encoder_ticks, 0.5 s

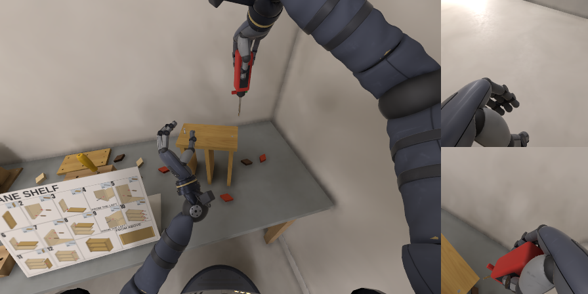R joints 102 23 -68 84 70 -93 46, 604 -58 483, 0 0 -100, 98 20 0, 35, tips 13 25 124, 19 74 125, 3 75 124, -12 74 122, -27 73 109. L joints -3 5 -35 119 64 54 -22, 476 110 369, 92 -20 34, 1 -84 -54, 41, tips 15 -18 124, 21 -75 126, 4 -75 125, -13 -76 122, -27 -78 110. Torso joints 779. Base. Head 0 47. Camera 131 0 670, 68 0 -73, 0 -100 0
3209,2307,1278,3004,2844,988,2570,35,13,25,124,19,74,125,3,75,124,-12,74,122,-27,73,109,2015,2107,1644,3404,2776,2666,1803,41,15,-18,124,21,-75,126,4,-75,125,-13,-76,122,-27,-78,110,779,0,0,2048,2048,2583

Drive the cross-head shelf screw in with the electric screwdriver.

3218,2157,1276,2927,2853,1031,2546,17,18,78,93,21,41,113,5,60,119,-13,64,119,-27,73,109,2021,2101,1531,3329,2907,2920,1766,42,15,-18,124,21,-75,126,4,-75,125,-13,-76,122,-27,-78,110,779,0,0,2048,2047,2583
